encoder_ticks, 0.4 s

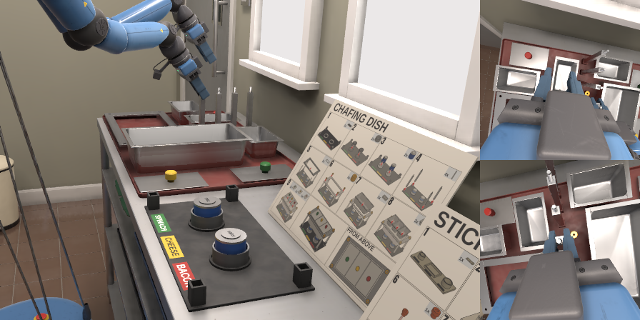R joints -43 37 53 -24 -65 47, 620 171 169, 56 1 -83, 2 -100 0, 15. L joints 11 24 92 6 -82 -9, 680 308 264, 56 1 -83, 1 -100 0, 34. Torso joints 816. Base. Camera 175 -1356 490, 34 88 -32, 94 -34 4
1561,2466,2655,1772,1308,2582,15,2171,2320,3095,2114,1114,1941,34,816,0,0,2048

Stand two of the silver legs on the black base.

1569,2451,2811,1794,1182,2516,7,2170,2320,3095,2113,1114,1941,34,816,0,0,2048
